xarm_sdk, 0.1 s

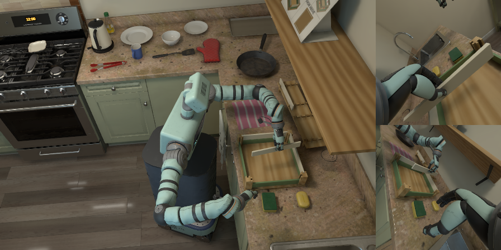R 450 -354 1139, 12 19 -98, 51 83 22, 60, tips 12 3 104, 17 76 106, 4 76 105. L 523 20 1078, 1 -1 -100, -54 84 -2, 3, tips 13 -31 105, 18 -46 106, 4 -47 105. Base. Camera 508 -1023 2421, -27 60 -76, 94 34 -7
right.set_servo_cartesian([450.4, -353.8, 1139.5, 167.2, 0.1, 148.3])
right.set_gripper_position(630)
right.move_thumb(12.4, 3.4, 104.2)
right.move_index(17.4, 75.7, 105.6)
right.move_middle(3.6, 75.9, 105.0)
left.set_servo_cartesian([523.5, 20.2, 1078.3, -178.9, 0.2, -147.3])
left.set_gripper_position(34)
left.move_thumb(12.7, -30.6, 104.6)
left.move_index(18.0, -45.8, 106.1)
left.move_middle(3.7, -47.1, 105.2)
base.move(0.0, 0.0, 0.0)

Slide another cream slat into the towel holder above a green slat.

right.set_servo_cartesian([450.3, -353.5, 1139.6, 167.2, 0.1, 148.3])
right.set_gripper_position(632)
right.move_thumb(12.4, 3.3, 104.2)
right.move_index(17.4, 75.9, 105.6)
right.move_middle(3.6, 76.0, 105.1)
left.set_servo_cartesian([531.5, -14.4, 1078.8, -178.5, 0.4, -149.8])
left.set_gripper_position(0)
left.move_thumb(14.8, -45.6, 99.3)
left.move_index(16.9, -35.0, 102.0)
left.move_middle(3.8, -43.7, 103.6)
base.move(0.0, 0.1, 0.0)
